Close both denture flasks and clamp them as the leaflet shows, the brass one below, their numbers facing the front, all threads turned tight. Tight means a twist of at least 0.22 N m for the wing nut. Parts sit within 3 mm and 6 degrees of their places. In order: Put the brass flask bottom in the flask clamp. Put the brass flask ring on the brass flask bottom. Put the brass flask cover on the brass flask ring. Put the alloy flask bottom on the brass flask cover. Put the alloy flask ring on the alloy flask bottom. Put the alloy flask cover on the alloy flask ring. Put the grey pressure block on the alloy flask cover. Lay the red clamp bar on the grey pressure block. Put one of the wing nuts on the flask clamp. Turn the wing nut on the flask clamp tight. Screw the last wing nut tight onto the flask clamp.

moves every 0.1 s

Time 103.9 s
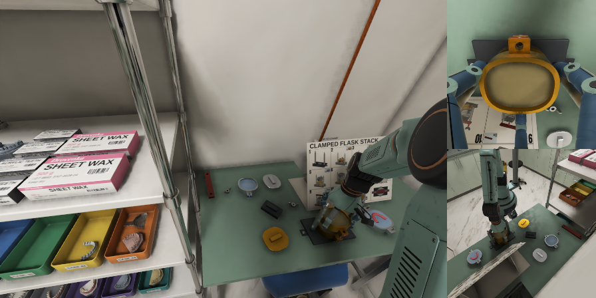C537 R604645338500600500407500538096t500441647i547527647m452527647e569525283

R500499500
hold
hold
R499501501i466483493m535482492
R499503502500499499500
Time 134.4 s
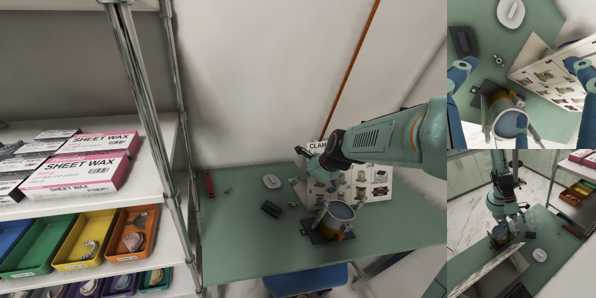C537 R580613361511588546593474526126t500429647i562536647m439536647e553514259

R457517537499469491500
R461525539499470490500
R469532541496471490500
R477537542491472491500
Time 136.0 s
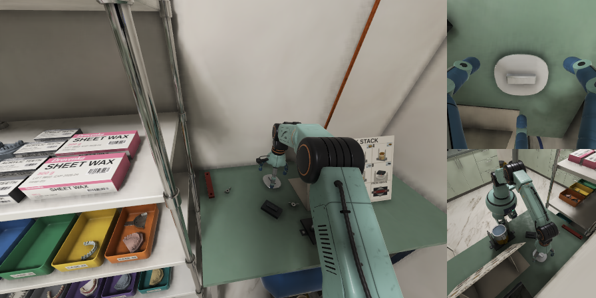C537 R563654400500600499526501597119t500433647i559534647m441534647e556559319

R501524502501501500500i490494500m510494500
R500518501t500507500i490494500m510494500
R500512500t500504500i490494500m510494500
R500508500t500504500i490495500m509494500
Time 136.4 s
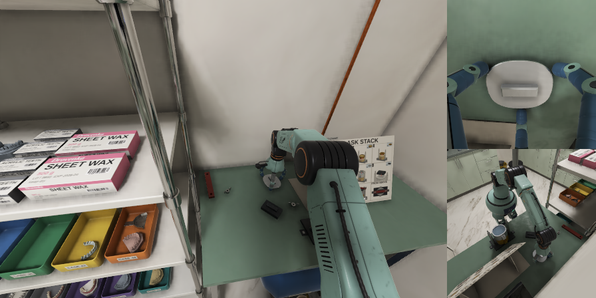C537 R563662400500600500527500596093t500443647i546526647m454527647e557563321

Rt500506500i496498500m504497500
R500501500t500508500i497498500m499500500
Rt500501500i494496499m506497499
Rt500509500i482489497m519489497
Rt500518498i472484493m530483493
Rt500521497i470484492m530483492
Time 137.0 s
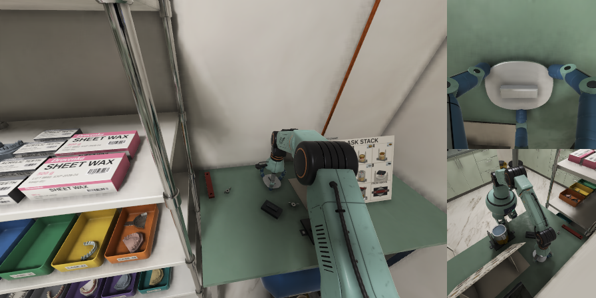C537 R563662400500600500527500596085t500446647i542524646m458525646e557563321

hold
hold
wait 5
R500487497500498500500
R499472494500495500500
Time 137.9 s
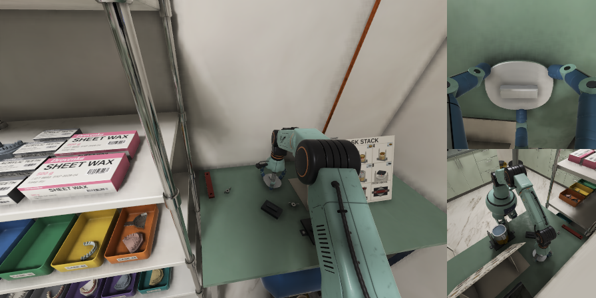C537 R563658399500600500524500597085t500446646i542524646m457525646e557562319

R499457487500490499500
R499447479500484499500
R500443473500480500500
R503444469499478500500
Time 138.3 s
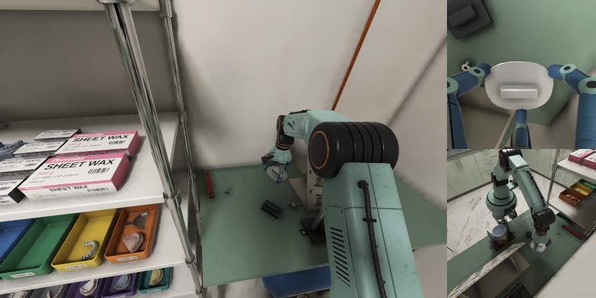C537 R563636389501600501499499600085t500446646i542524646m457524646e556545309

R508446468499476500500
R513447468499474500500
R518449468499473500500
R523453468498473500500
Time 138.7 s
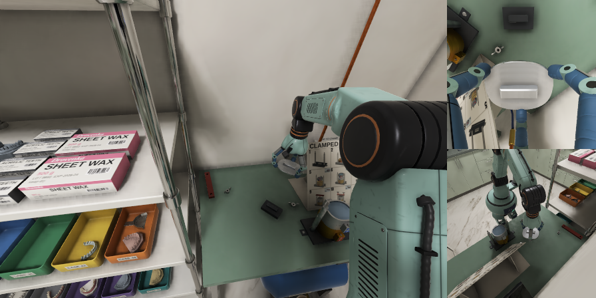C537 R569614375500600501461499592085t500446646i542524646m457524646e557530293

R531457468498472500500
R538463468499472500500
R543471465499473500500
R545480462499474499500
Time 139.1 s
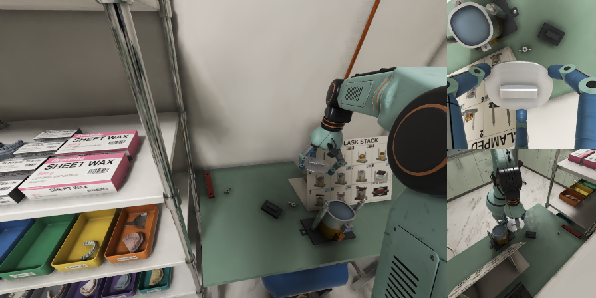C537 R586599360500600501427500569085t500446646i542524646m457524646e560522280

R544494459499475499500
R540509456499478500500
R532527458499481500500
R523541463499484499500i470486492m529482492
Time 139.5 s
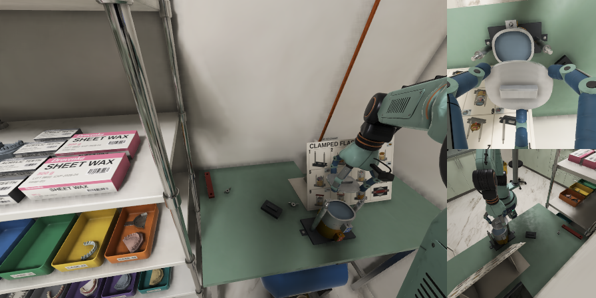C537 R601606343500600500409500542085t500446646i542524646m457524646e561518270

R514546474499491499500
R507545485500497499500
R503538493
R501528496
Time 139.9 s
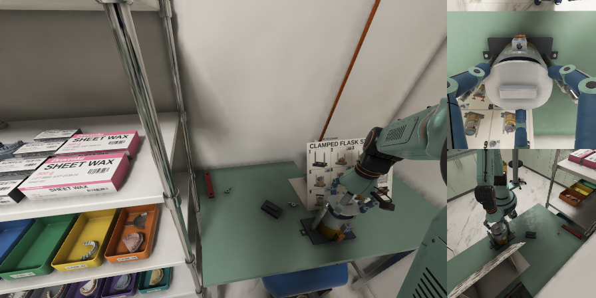C537 R604625336500600500407500537085t500445646i541524646m457524646e564519271

R500514498
hold
Rt500521498i472485492m530484492
hold
R500500500
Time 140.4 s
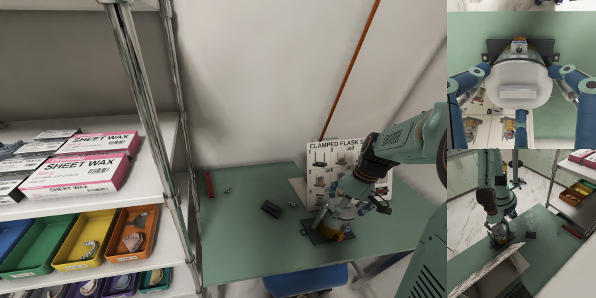C537 R604627336501600500407501537085t500446646i541524646m457524646e564519273

R499502500
R499504500500499500500
R499505500
R500504500
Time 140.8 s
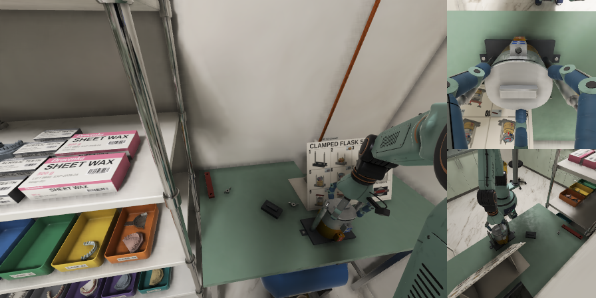C537 R604629336501600500407501536085t500446646i541524646m457524646e565520273

R500503500
R500503500
R500503500
R500503500
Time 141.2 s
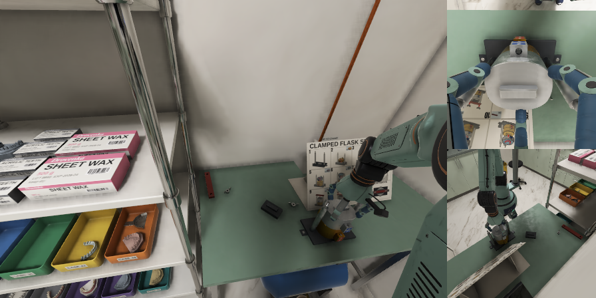C537 R604630336501600500407501536085t500445646i541524646m457524646e565520274

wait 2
Rt500514499i481490496m520489496
Rt500503500i495497500m505497500
R500501500t500498500i501501500m499501500
R500500500t500497500i503502500m497502500
Rt500494500i507504500m493504500
R499498500t500492500i511506500m491506500
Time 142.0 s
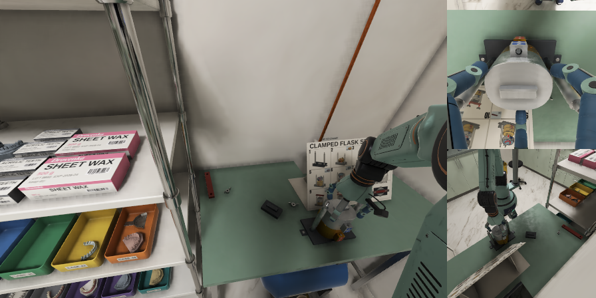C537 R604630336501600500407501536094t500441646i545526646m453526646e565520274

R497491496502504499500t500497500i508504500m494504500
R492484492505510498500t500501500i504502500m498502500
R480482486511518497500
R468484483517525496500
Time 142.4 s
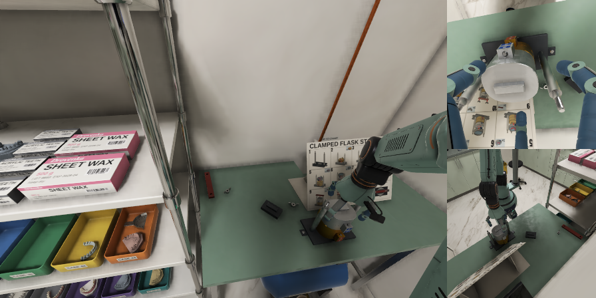C537 R598624332506599512416498555106t500439646i553530647m447530647e559516264

R459491488519530499500t500501500
R457500498517533505500
R459506508512535510500
R461509515507536514500
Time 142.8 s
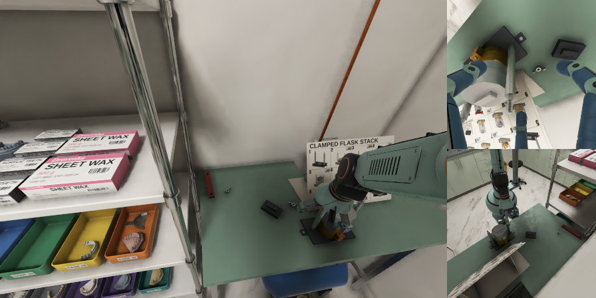C537 R580624333509595530454477586105t500440646i553530647m447530647e551512249

R463512521504536516500
R466515524503536516500
R469517528502537515500
R471519530500536515500
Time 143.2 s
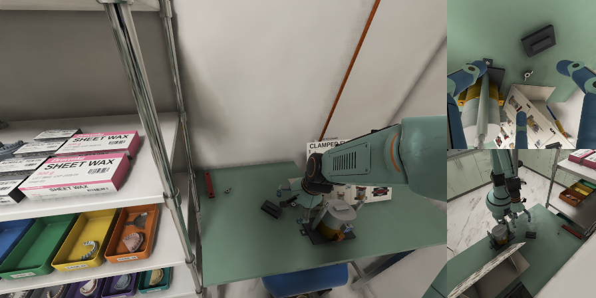C537 R565630344504595530513470594105t500440646i553530647m447530647e552514258

R475522533493534513500
R479525533485531510500
R485528532482527507500
R490530527483522504500
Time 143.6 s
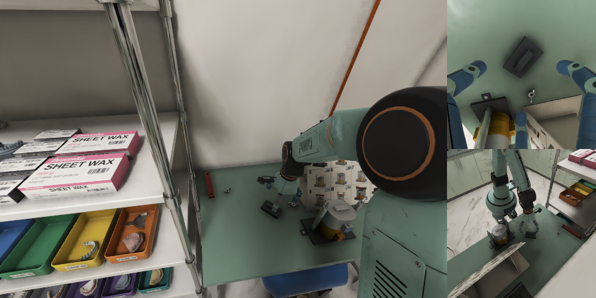C537 R557640355501599511552490585105t500440646i553530647m447530647e552522281

R496528517489514502500
R499523509495507501500
R501513503
hold
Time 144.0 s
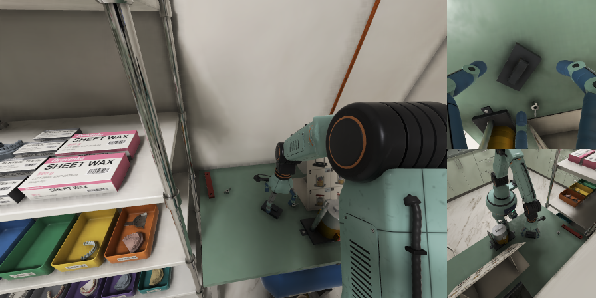C537 R556650360500600499564501577105t500440646i553530647m447530647e552531294

hold
hold
R500513501t500505500i496498500m505498500
R500524501
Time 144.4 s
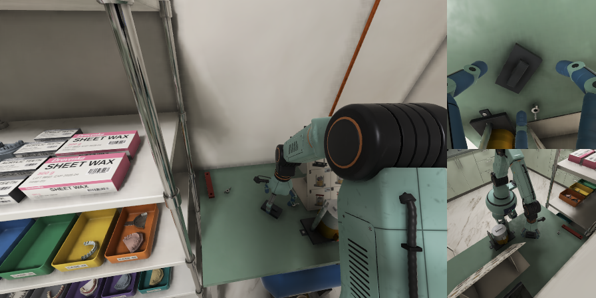C537 R556654360500600499564500577101t500442646i551529647m450529647e553532295

R500525501i496498500m504497500
R500519501501500500500t500502500i496498500m504497500
R500512501i496498500m504497500
R500507500t500497500i496498500m505498500
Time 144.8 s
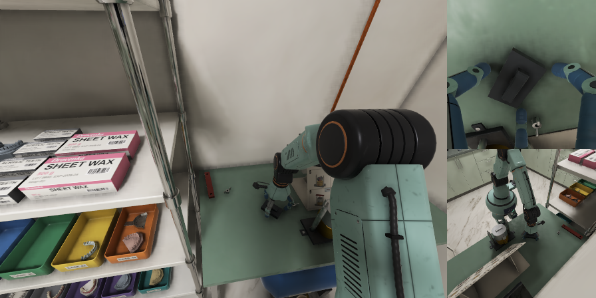C537 R556661361500600500564500577091t500445646i546527647m455526646e553536300

R500503500i496498500m505498500
Ri496497500m504498500
Ri496497500m504497500
R500500500i496498500m504497500
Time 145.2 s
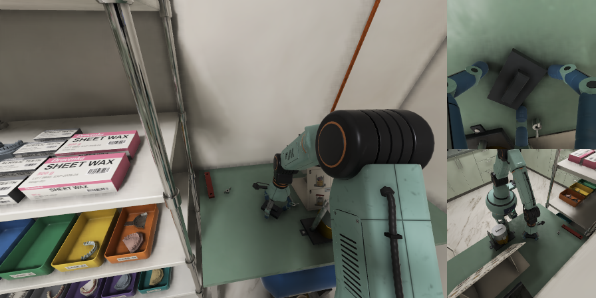C537 R556661361500600500564500577086t500442646i542524647m460523647e553536300

Ri495498500m504497500
Ri496498500m504498500
Ri496497500m504498500
Ri496497500m504498500
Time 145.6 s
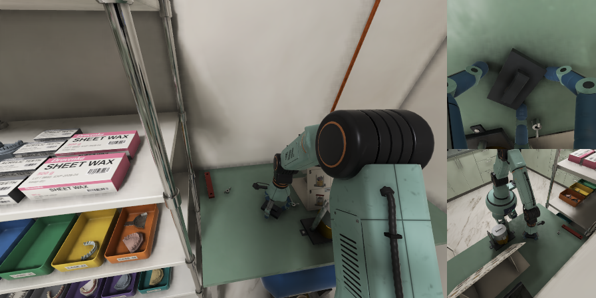C537 R556661361500600500564500577080t500442646i537521647m464521647e553536300

Ri496498500m504497500
Ri496498500m500499500
Ri496497500m499500500
Ri496497500
Ri496497500
Rt500505500i497498499m503498499
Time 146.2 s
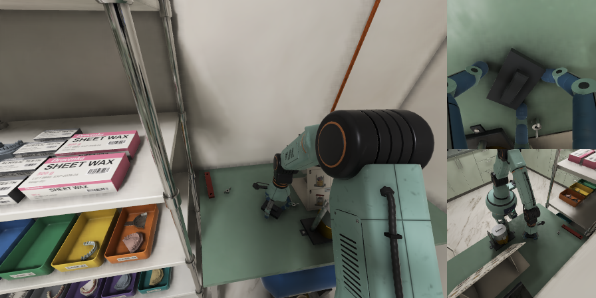C537 R556661361500600500564500577075t500442646i532519647m465521647e553536300

Rt500510500i492495498m510494498
Rt500515500i485491495m516490496
Rt500516498i483489493m518489494
hold
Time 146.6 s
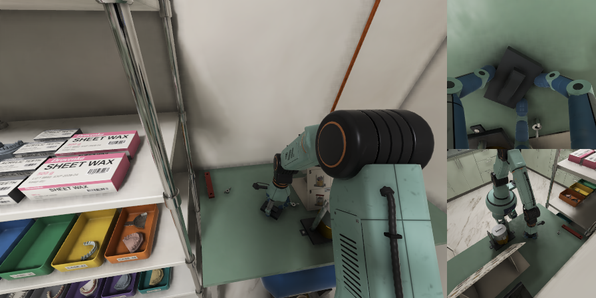C537 R556662361500600500564500577050t500453647i521514644m477515644e553536300

Rt500518496i487490495m513490495
Rt500519497i490489497m509490497
R500497500i493489497m507490497
R500486500t500518497i495488497m505489497
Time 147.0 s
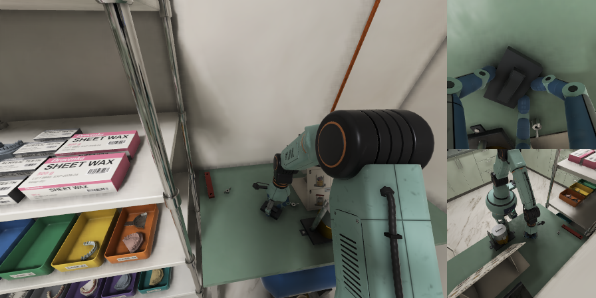C537 R556661361500600500564500577044t500453646i516514643m483514643e553536300

R501472500
R505454499500497500500i495487496m504488497
R508440498500494500500
R512434498500490500500i496486495m504487496
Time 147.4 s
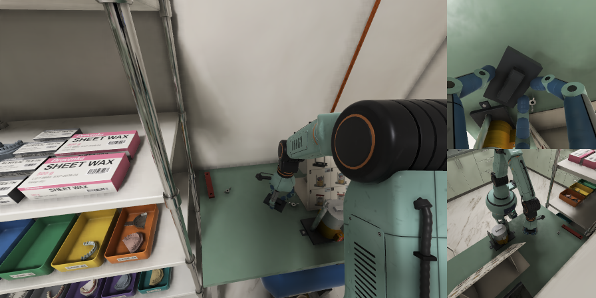C537 R558643360500600501560499580044t500453647i516513644m482513644e553528290

R517436497499486500500
R522438496499482500500i497486496m504488496
R527440495499480500500
R535445493499480500500i498487496m503488496
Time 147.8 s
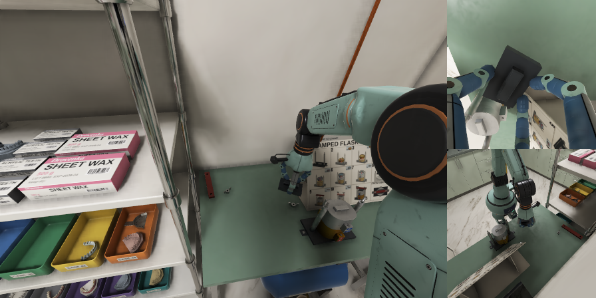C537 R567616358500600501538499592044t500452647i516512644m482512644e555521278

R543454490499480500500
R551467486499479500500i498487496m501488497
R555484481499480499500
R554504476499481499500i499487496
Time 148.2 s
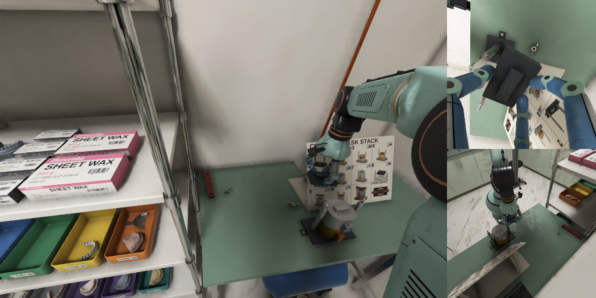C537 R585602354500600500512500599044t500452647i517512644m482512644e559519272

R548522473499483500500
R533535477500487500500i499487497m500488497
R518539482500491499500
R507534489499495499500
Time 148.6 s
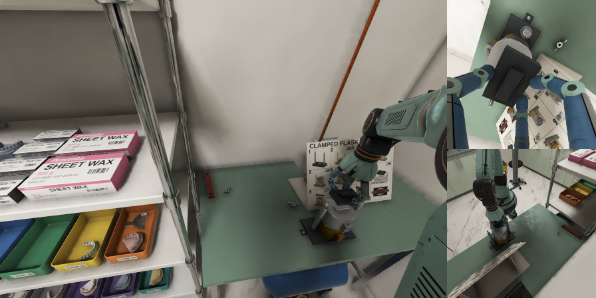C537 R603613343499600501489499599045t500451647i517511644m482512644e563519272

R502524495499498499500
R501512498
R500503499
hold
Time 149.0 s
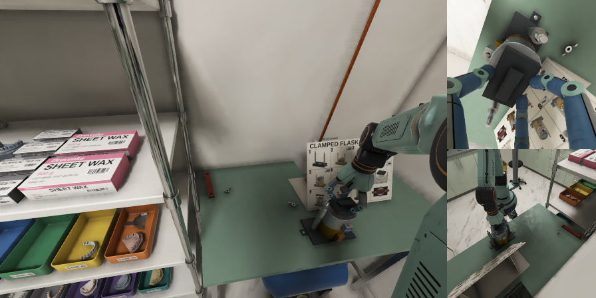C537 R604622341500600500486500599045t500451647i517511644m482511644e565520274

hold
R500500501
R500501502501500501500
R500502502
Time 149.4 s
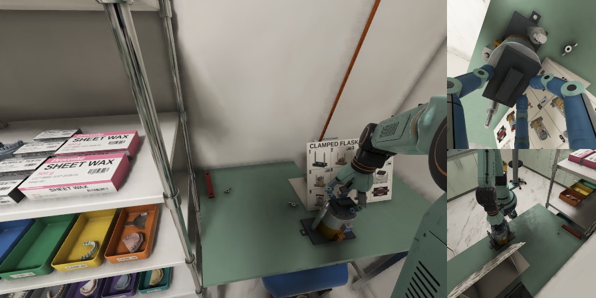C537 R604623342500600501486499599045t500451647i517511644m482511644e565520274

R500503500
R500503499
R500503500
R500503500
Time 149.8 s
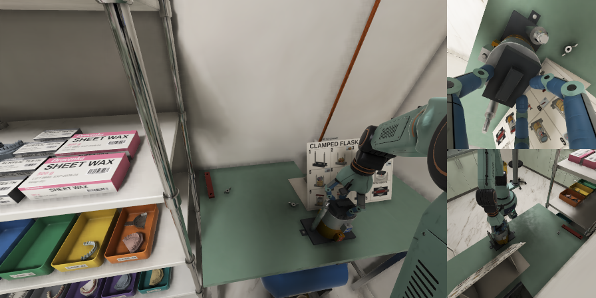C537 R604625342499600501486499599045t500451647i517511644m482511644e566521275

R499503500
R500502500
R500502500
R500502499
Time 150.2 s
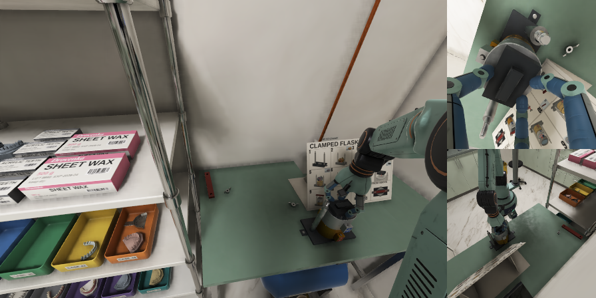C537 R604627342500600501486499599045t500451647i517511644m482511644e566521276

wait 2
R500501500t500515498i497494498m503495499
Rt500505499i500497499m500497499
R500500500t500499500i501500500m499500500
R499498501t500497500i503501500m497501500
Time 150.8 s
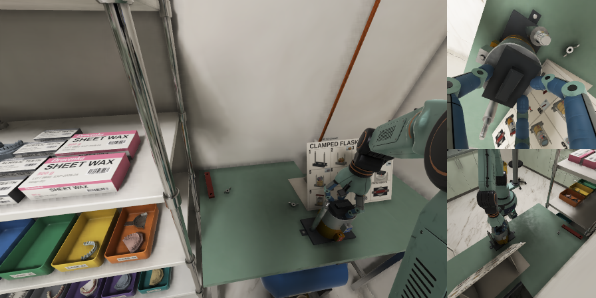C537 R604627342500600501486499599046t500450647i517512644m482513644e566521276

R498491506501500500500t500495500i505502500m495502500
R495483513503501499500t500483500i530515502m472515502
R487477526508503497500t500483499i528514502m474514502
R477475536514505495500t500491499
